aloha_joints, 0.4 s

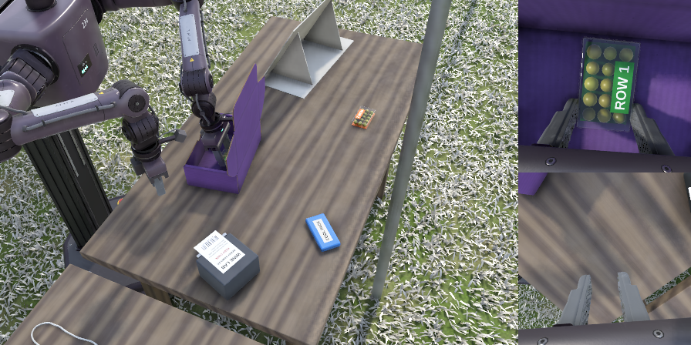R joints 129 64 -128 118 -81 13 -80, 414 -307 181, 0 0 -100, 64 -77 0, 28. L joints 95 3 -121 83 -57 -4 -14, 509 -20 21, 21 -1 -98, -9 -100 0, 56. Torso joints 743. Base. Camera 891 -1108 1156, -17 66 -73, 98 19 -6
[1.656, 0.057, -2.106, 1.449, -1.002, -0.061, -0.251, 0.51, 2.247, 1.120, -2.225, 2.060, -1.413, 0.225, -1.398, 0.25, 0.743, 0.000, 0.000, 0.000]

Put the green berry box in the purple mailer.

[1.656, 0.058, -2.106, 1.449, -1.002, -0.062, -0.250, 0.64, 2.247, 1.121, -2.225, 2.060, -1.414, 0.225, -1.399, 0.25, 0.743, 0.000, 0.000, 0.000]
